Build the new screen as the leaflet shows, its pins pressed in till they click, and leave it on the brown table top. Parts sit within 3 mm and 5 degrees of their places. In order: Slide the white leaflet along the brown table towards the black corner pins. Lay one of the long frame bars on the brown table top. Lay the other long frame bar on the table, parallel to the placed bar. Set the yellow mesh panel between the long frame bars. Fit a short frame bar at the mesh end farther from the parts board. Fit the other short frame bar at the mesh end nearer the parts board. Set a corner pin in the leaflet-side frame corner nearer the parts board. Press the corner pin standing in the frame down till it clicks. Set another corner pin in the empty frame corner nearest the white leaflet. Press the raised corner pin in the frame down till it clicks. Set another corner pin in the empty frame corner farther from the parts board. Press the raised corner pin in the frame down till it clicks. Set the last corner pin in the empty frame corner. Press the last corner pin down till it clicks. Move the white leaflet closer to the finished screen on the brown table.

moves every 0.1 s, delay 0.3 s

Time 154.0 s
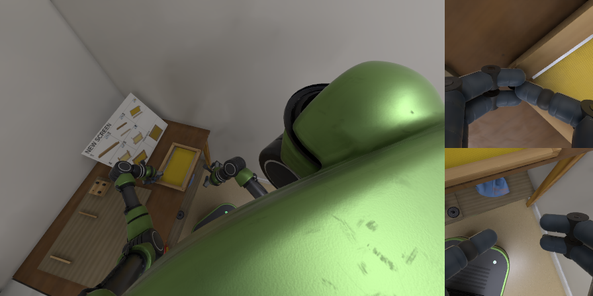C562 R484693317463582544553480582040t500471630i512528630m488528631e570640241 L402714313497600498589504545000t500505627i512497629m488497629e436650234 E463562

Lt500496497i500504498m500504498
Lt500494496i500505497m500505497
Lt500493495i500506496m500506496
Lt500496498i500504498m500504498
hold
Lt500496498
L500499500t500500499i500499499m500499499
L500497500t500508502i500491501m500491501
L501492499t500514502i500486501m500486501
L499486499501500501500i500487502m500487502
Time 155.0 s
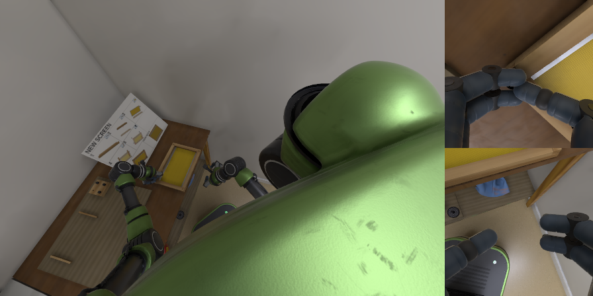C562 R484693317463582544553480582040t500471630i512528630m488528631e570640241 L402714312497600498589504545000t500504627i512498629m488498629e436650234 E463562

L493479496506499503500i500492501m500491501
L483474493511498507500m500496500
L470476489520497512500m500499500
L459481486526496516500
L449487483528494517500
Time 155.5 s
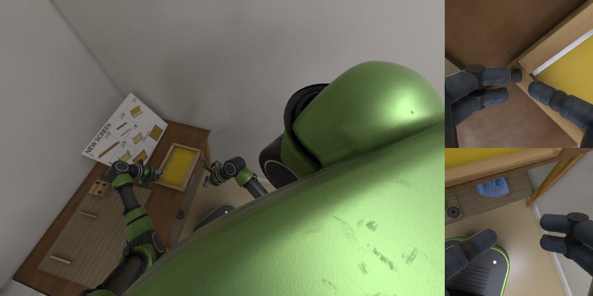C562 R484693317463582544553480582040t500471630i512528630m488528631e570640241 L400709312495600502589504546018t500518629i512483631m488483631e436651232 E463562

L441490481526493517500
L436494481519493514500
L435496482511492511500
L434499483503492505500
L434502484496492499500
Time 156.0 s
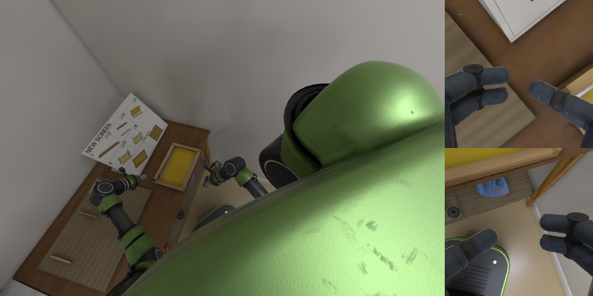C562 R484693317463582544553480582040t500471630i512528630m488528631e570640241 L380702307473590535584505554019t500518629i512483631m488483631e443654220 E463562

L432504485489492491500
L433506486483492485500
L438506487480492481500
L444506488478493480500
L455505490480494481500
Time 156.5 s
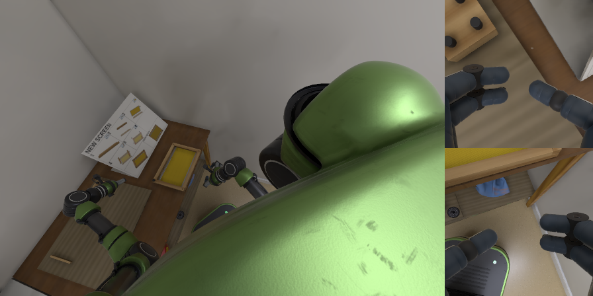C562 R484693317463582544553480582040t500471630i512528630m488528631e570640241 L352703300468590530578506563019t500518629i512483631m488483631e432652224 E463562

L465503492483495484500
L478501494488497488500
hold
L497499498
hold
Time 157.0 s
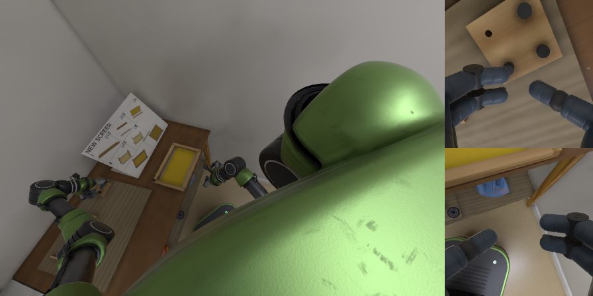C562 R484693317463582544553480582040t500471630i512528630m488528631e570640241 L332706295493600502573504568019t500518629i512483631m488483631e399634240 E463562

hold
hold
hold
hold
hold
L503498500
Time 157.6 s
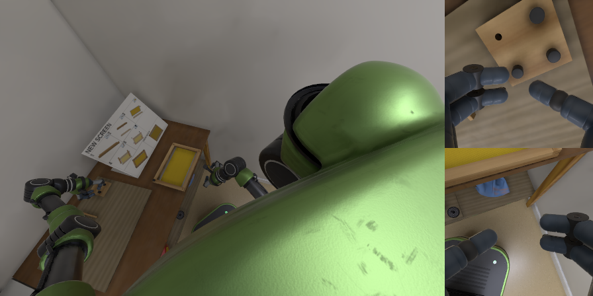C562 R484693317463582544553480582040t500471630i512528630m488528631e570640241 L330706294497600498573504569019t500518629i512483631m488483631e392626243 E463562

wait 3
L501499500
hold
hold
L501503500499499500500
L500510500499499499500
L500515500
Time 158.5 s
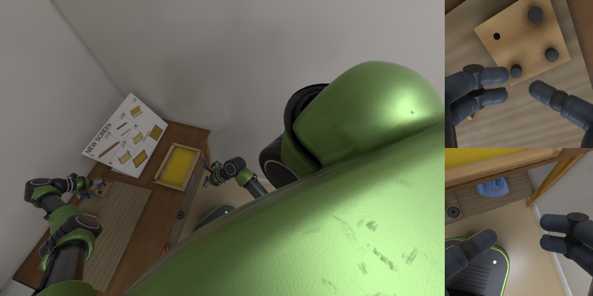C562 R484693317463582544553480582040t500471630i512528630m488528631e570640241 L330706294497600498573504569019t500518629i512483631m488483631e392627243 E463562

L501517500
L501514500
L501509499
hold
hold
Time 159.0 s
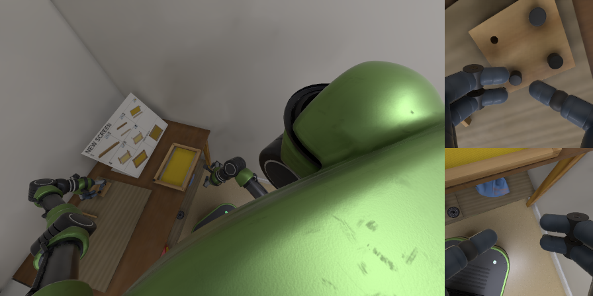C562 R484693317463582544553480582040t500471630i512528630m488528631e570640241 L330710295498600497572504569019t500518629i512483631m488483631e389623245 E463562

Lt500500501
hold
Lt500501501
hold
Lt500495500i500505500m500505500
hold
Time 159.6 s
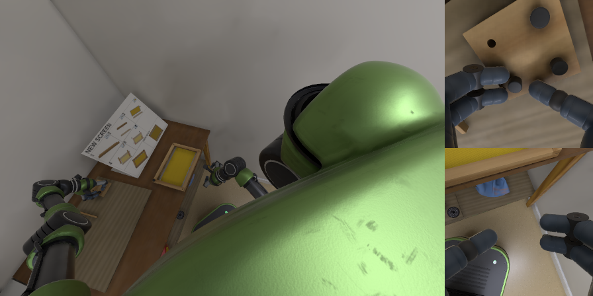C562 R484693317463582544553480582040t500471630i512528630m488528631e570640241 L329713294498600497572504569019t500518629i512483631m488483631e387621246 E463562

Lt500495500i500505500m500505500
Lt500495500i500505500m500505500
Lt500496500i500505500m500505500
Lt500495501i500505500m500505500
Lt500499500i500501499m500501499
Lt500498498i500501498m500502498
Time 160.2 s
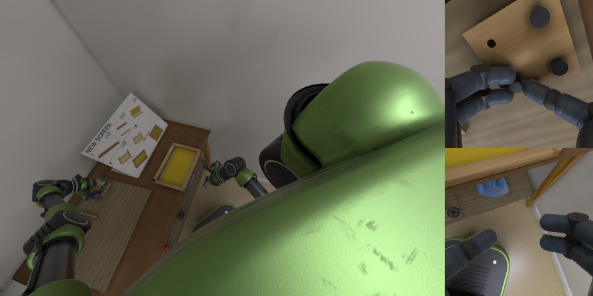C562 R484693317463582544553480582040t500471630i512528630m488528631e570640241 L330713294498600497572504569006t500512629i512489631m488489631e387621246 E463562

L501499500
L501495500t500497498i500503498m500504498
L501490500i500503499
L502483500
L504477500501499501500
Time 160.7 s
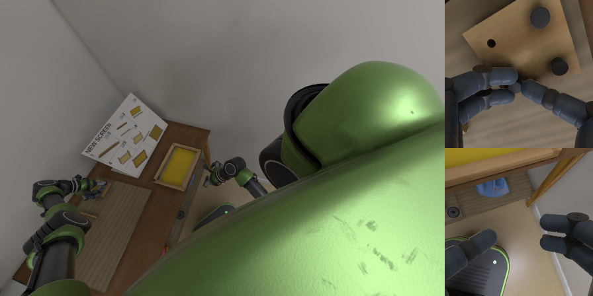C562 R484693317463582544553480582040t500471630i512528630m488528631e570640241 L330713294498600497572504569004t500511629i512490630m488490631e387621246 E463562

L511473503504498503500
L521472507508497506500
L535476511513495510500
L546480515517493513500
L556484518521492514500
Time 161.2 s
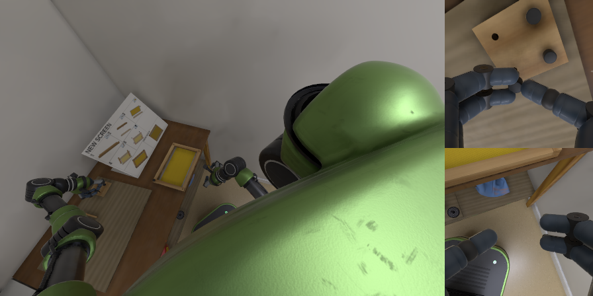C562 R484693317463582544553480582040t500471630i512528630m488528631e570640241 L331705295496600500571503570003t500510629i512491630m488490631e393628243 E463562

L560486521524491514500
L561488524524491512500
L560490527522491509500
L558492531520491505500
L556494534518492501500
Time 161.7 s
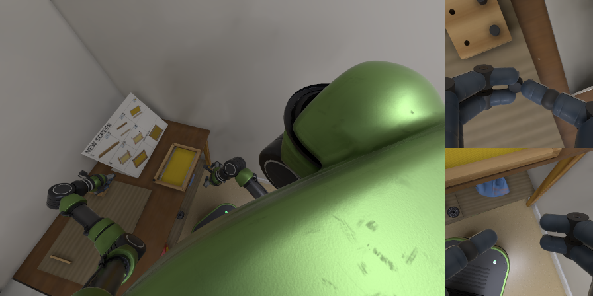C562 R484693317463582544553480582040t500471630i512528630m488528631e570640241 L350697303476594524563496577003t500511629i512491630m488490631e421648230 E463562

L555496536515492497500
L553497538513493494500
L551498540510493491500
L549499542508493489500
L547500544505493488500
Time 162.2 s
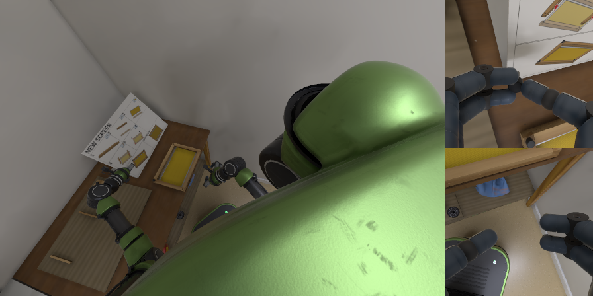C562 R484693317463582544553480582040t500471630i512528630m488528631e570640241 L374694318468584544553478582003t500511629i512491630m488490631e443654219 E463562

L546501546501493488500
L544502548497492487500
L543504550493492487500
L540505552488491487500
L538506554483491487500
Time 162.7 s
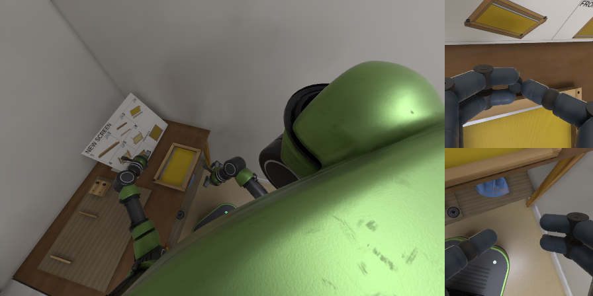C562 R484693317463582544553480582040t500471630i512528630m488528631e570640241 L394695337476585547539464585003t500511629i512491630m488490631e445654220 E463562

L535508555479491487500
L532509555477491488500
L529510552476491489500
L526511546478491491500
L520513534483493493500
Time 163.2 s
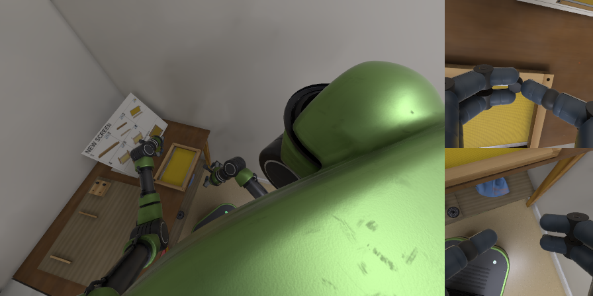C562 R484693317463582544554480582040t500471630i512528630m488528631e570640241 L410698359489596524522478595003t500511629i512491630m488490631e440648243 E463562

L514516521489496496500
L507513509494498498500
L503508502
hold
hold
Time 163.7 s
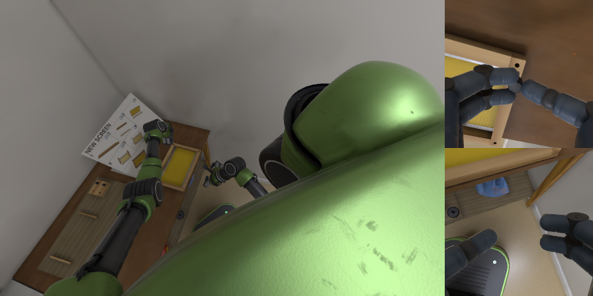C562 R484693317463582544554480582040t500471630i512528630m488528631e570640240 L419704374499600497511503599003t500510629i512491630m488490631e436628275 E463562

hold
hold
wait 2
L499499498
hold
hold
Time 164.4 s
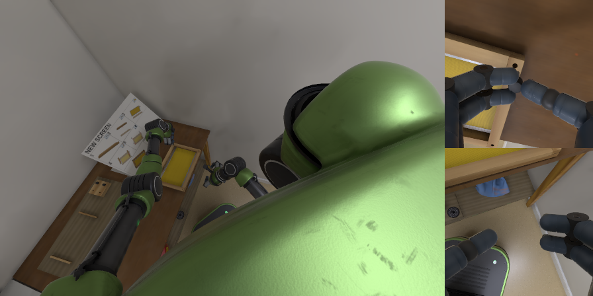C562 R484693317463582544553480582040t500471630i512528630m488528631e570640241 L420706375499600496510504599003t500510629i512491630m488490631e436624279 E463562

hold
L500503497
L500506496501500500500
L500509495
L500508496
L500508497
L500507498
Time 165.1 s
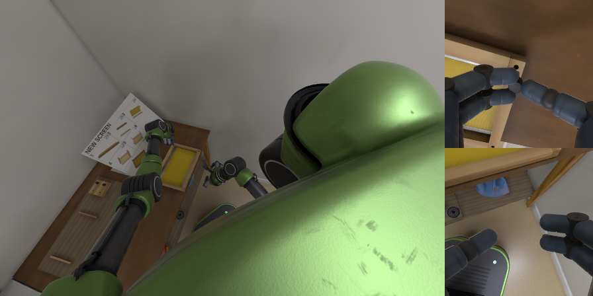C562 R484693317463582544553480582040t500471630i512528630m488528631e570640241 L420707374499600496510504599003t500510629i512491630m488490631e436625278 E463562

L500507499
L500505499
L500505498
L500505498
hold
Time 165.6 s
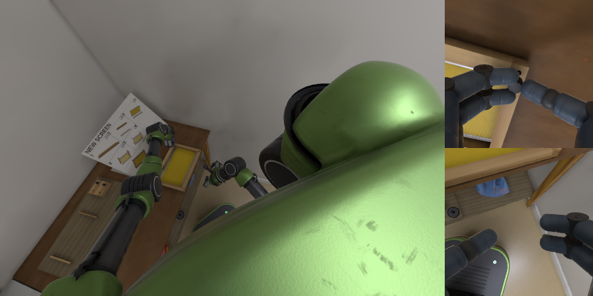C562 R484693317463582544553480582040t500471630i512528630m488528631e570640241 L419710374499600497510503599003t500511629i512491630m488490630e435624279 E463562

hold
L500504497
hold
hold
L500501496
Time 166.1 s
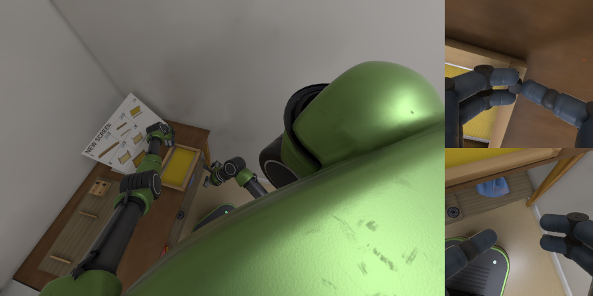C562 R484693317463582544553480582040t500471630i512528630m488528631e569640241 L419711375499600497510503599003t500511629i512491630m488491630e435623280 E463562

L500498496
L500497498
L500498501
L501498501
hold
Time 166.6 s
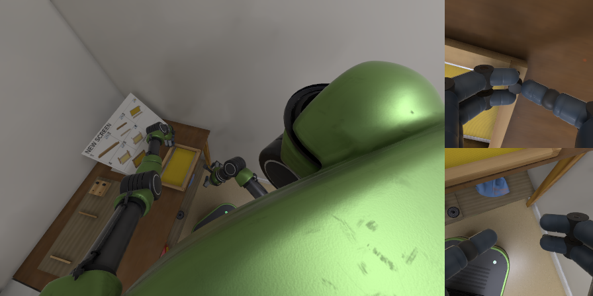C562 R484693317463582544553480582040t500471630i512528630m488528631e570640241 L419711374499600497510503599003t500511629i512491630m488491630e435624279 E463562

hold
hold
hold
L500499499
L501499500
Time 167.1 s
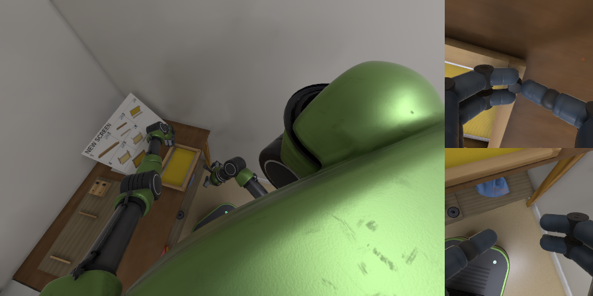C562 R484693317463582544553480582040t500471630i512528630m488528631e570640241 L420710375499600497510503599003t500510629i512491630m488490630e435623280 E463562

L501500500
hold
L500501499
L500502498
L500502498
L500503498
hold
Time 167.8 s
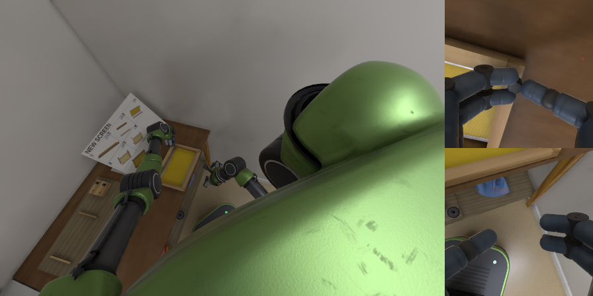C562 R484693317463582544553480582040t500471630i512528630m488528631e570640241 L420711375499600497510503599003t500510629i512491630m488490630e435622280 E463562

hold
hold
L500500498
L500501498
L500502498
hold
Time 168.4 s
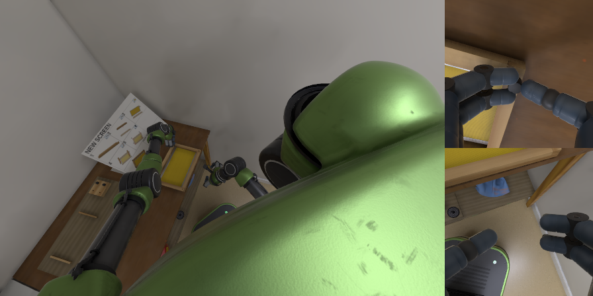C562 R484693317463582544553480582040t500471630i512528630m488528631e570640241 L420712375499600497510503599003t500510629i512491630m488490631e435622281 E463562

hold
L500501498
hold
hold
hold
Lt500498499i500501499m500502499
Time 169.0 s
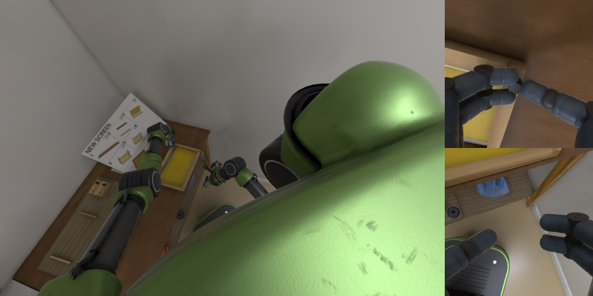C562 R484693317463582544553480582040t500471630i512528630m488528631e570640241 L420712375499600497510503599003t500510629i512491630m488490630e435621282 E463562

L500501498t500501500i500498500m500499500
Lt500504500i500495500m500496500
Lt500505501i500494501m500495501
Lm500495501
Li500496501m500496501
L500497499t500501500i500499500m500499500
L500494499
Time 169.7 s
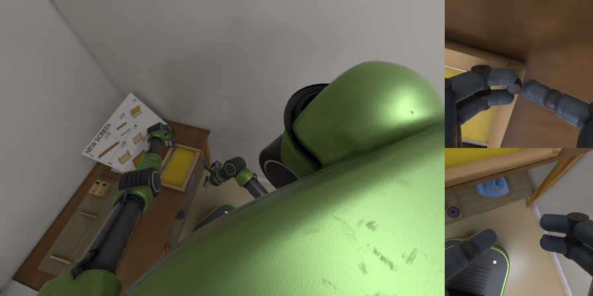C562 R484693317463582544553480582040t500471630i512528630m488528631e570640241 L420713375499600497510503599009t500514629i512488630m488488630e435621282 E463562

L499493498
L499494498
hold
hold
hold
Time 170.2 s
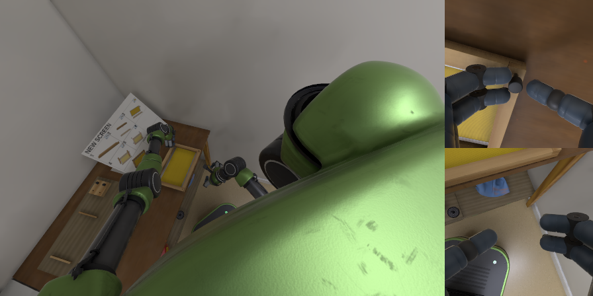C562 R484693317463582544553480582040t500471630i512528630m488528631e570640241 L420712375499600497510503599014t500516630i512485630m488485631e435622281 E463562

Lt500496500i500504500m500504500
Lt500495500i500505500m500505500
Lt500495500i500505500m500505500
Lt500495500i500505500m500505500
Lt500500499i500505500m500500499
Lt500501499i500505500m500500499
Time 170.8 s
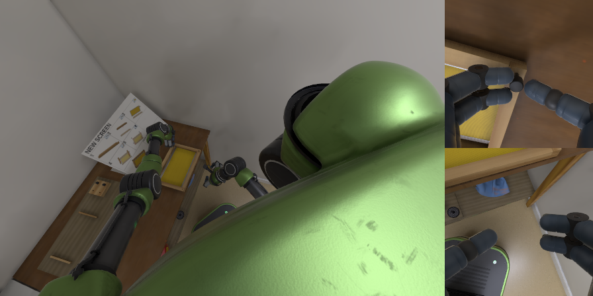C562 R484693317463582544553480582040t500471630i512528630m488528631e570640241 L419711374499600497510503599008t500513630i512488630m488488631e435623280 E463562

Lt500497498i500501499m500503498
Lt500495498i500501499m500504499
Lt500495498
L500502498
L500506498
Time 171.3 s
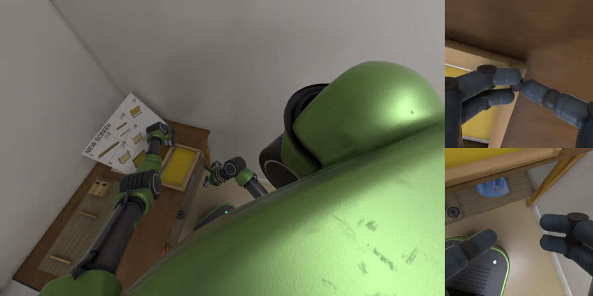C562 R484693317463582544553480582040t500471630i512528630m488528631e570640241 L419711374499600497510503599003t500511629i512494631m488489630e435623280 E463562

L500509498
L500512497
L501512498500500499500
L500513496
L500513495
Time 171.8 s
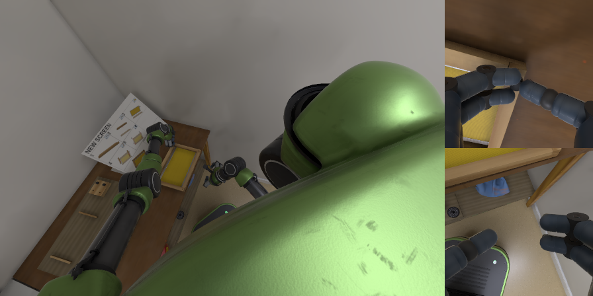C562 R484693317463582544553480582040t500471630i512528630m488528631e570640241 L419712375499600497510503599001t500509628i512493630m488490631e435621282 E463562

L500513493
hold
hold
hold
L500510492e502514491
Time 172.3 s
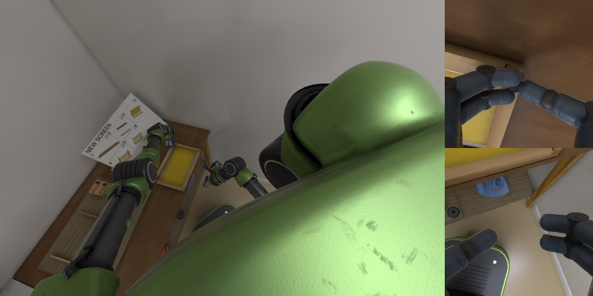C562 R483693318463582544554480582040t500471630i512528630m488528631e569641242 L419714376500600498510502599000t500509627i512493628m488489630e433613289 E463562

L500509492
L500507492
L500506492
hold
hold
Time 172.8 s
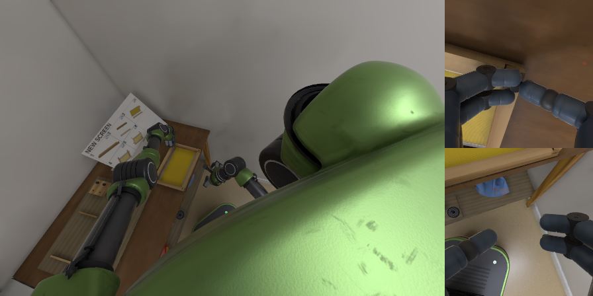C562 R483693317462582544554480582040t500471630i512528630m488528631e569641242 L419714376500600498510502599000t500509627i512493628m488490630e433615287 E463562

hold
hold
L501503495
L501501495t500499500i500501500m500501499
L501500495t500501500i500499500m500499500
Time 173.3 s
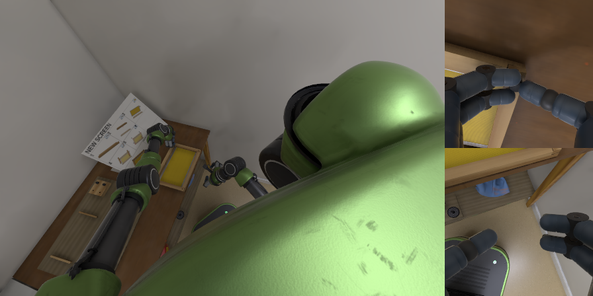C562 R484693317463582544553480582040t500471630i512528630m488528631e569640241 L419714375500600497510502599000t500509627i512493629m488490631e434619284 E463562

L501498496t500502500i500498500m500498500
L500496497t500504501i500497500m500497500
L500493497t500505501i500496500m500496500
L500487498i500496500m500496500
L500483499t500503501i500495501
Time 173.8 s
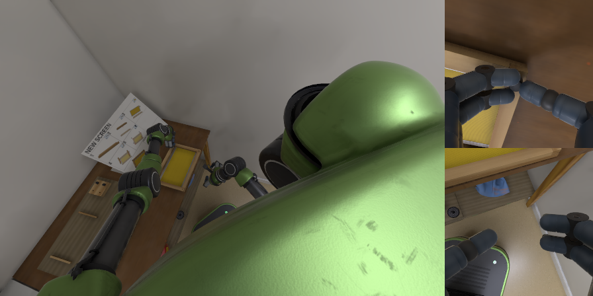C562 R484693317463582544553480582040t500471630i512528630m488528631e570640241 L419713374500600497510503599002t500509627i512492629m488489631e435622281 E463562

L501486499t500503501
Li500497501
Lt500502501i500498501
L500499499
hold
